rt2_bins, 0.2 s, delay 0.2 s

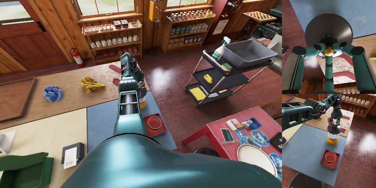R 605 -157 1080, 0 0 -100, 68 73 0, 19, tips 0 -18 152, 16 9 151, -15 9 151. Camera 100 -23 1710, 55 -18 -81, -31 -95 0

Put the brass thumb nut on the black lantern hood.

0 128 128 129 128 128 133 224 128 119 132 137 135 133 119 135 133
